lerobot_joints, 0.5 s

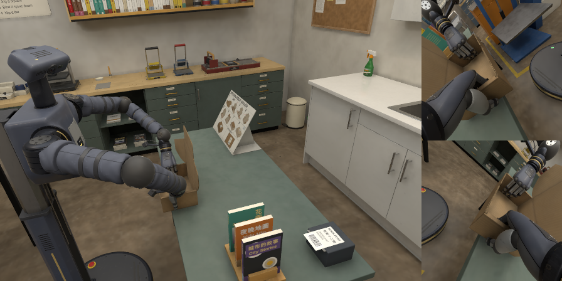R joints 89 36 -133 95 -44 20 107, 450 -111 820, 0 0 -100, 0 100 0, 4, tips 15 40 123, 21 59 125, 5 59 123, -12 59 120, -27 59 109. L joints 65 46 -97 95 102 -43 -58, 447 131 821, 0 2 -100, 6 100 2, 3, tips 16 -35 124, 22 -54 125, 4 -54 124, -12 -53 120, -27 -52 109. Torso joints 748. Base. Camera 390 -1094 1664, 22 86 -47, 96 -27 -6
{"right_j1.pos": 88.6, "right_j2.pos": 35.7, "right_j3.pos": -132.9, "right_j4.pos": 95.4, "right_j5.pos": -44.1, "right_j6.pos": 20.4, "right_j7.pos": 107.0, "right_grip.pos": 4, "right_thumb_x.pos": 15.2, "right_thumb_y.pos": 39.8, "right_thumb_z.pos": 123.1, "right_index_x.pos": 21.3, "right_index_y.pos": 58.5, "right_index_z.pos": 124.7, "right_middle_x.pos": 4.8, "right_middle_y.pos": 58.8, "right_middle_z.pos": 123.2, "right_ring_x.pos": -12.1, "right_ring_y.pos": 58.7, "right_ring_z.pos": 120.5, "right_little_x.pos": -27.0, "right_little_y.pos": 58.8, "right_little_z.pos": 109.2, "left_j1.pos": 65.0, "left_j2.pos": 46.2, "left_j3.pos": -97.0, "left_j4.pos": 95.1, "left_j5.pos": 101.8, "left_j6.pos": -43.1, "left_j7.pos": -58.3, "left_grip.pos": 3, "left_thumb_x.pos": 16.1, "left_thumb_y.pos": -35.4, "left_thumb_z.pos": 123.6, "left_index_x.pos": 22.3, "left_index_y.pos": -53.8, "left_index_z.pos": 124.6, "left_middle_x.pos": 4.4, "left_middle_y.pos": -53.7, "left_middle_z.pos": 124.1, "left_ring_x.pos": -12.1, "left_ring_y.pos": -53.4, "left_ring_z.pos": 120.3, "left_little_x.pos": -27.1, "left_little_y.pos": -52.3, "left_little_z.pos": 109.0, "t1.pos": 748.2, "forward.pos": 0.0, "left.pos": 0.0, "turn_left.pos": 0.0}

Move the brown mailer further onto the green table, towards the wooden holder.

{"right_j1.pos": 94.1, "right_j2.pos": 36.7, "right_j3.pos": -135.0, "right_j4.pos": 99.6, "right_j5.pos": -44.0, "right_j6.pos": 20.7, "right_j7.pos": 109.8, "right_grip.pos": 1, "right_thumb_x.pos": 17.3, "right_thumb_y.pos": 63.7, "right_thumb_z.pos": 112.1, "right_index_x.pos": 20.3, "right_index_y.pos": 47.0, "right_index_z.pos": 120.9, "right_middle_x.pos": 4.8, "right_middle_y.pos": 50.0, "right_middle_z.pos": 120.4, "right_ring_x.pos": -11.9, "right_ring_y.pos": 54.3, "right_ring_z.pos": 118.7, "right_little_x.pos": -26.8, "right_little_y.pos": 57.4, "right_little_z.pos": 108.6, "left_j1.pos": 68.1, "left_j2.pos": 48.1, "left_j3.pos": -96.7, "left_j4.pos": 99.1, "left_j5.pos": 101.4, "left_j6.pos": -45.1, "left_j7.pos": -54.6, "left_grip.pos": 0, "left_thumb_x.pos": 18.9, "left_thumb_y.pos": -64.5, "left_thumb_z.pos": 110.5, "left_index_x.pos": 20.0, "left_index_y.pos": -39.6, "left_index_z.pos": 118.2, "left_middle_x.pos": 4.7, "left_middle_y.pos": -46.7, "left_middle_z.pos": 121.1, "left_ring_x.pos": -12.4, "left_ring_y.pos": -50.9, "left_ring_z.pos": 119.5, "left_little_x.pos": -26.9, "left_little_y.pos": -51.2, "left_little_z.pos": 108.6, "t1.pos": 747.3, "forward.pos": 0.0, "left.pos": 0.0, "turn_left.pos": 0.0}
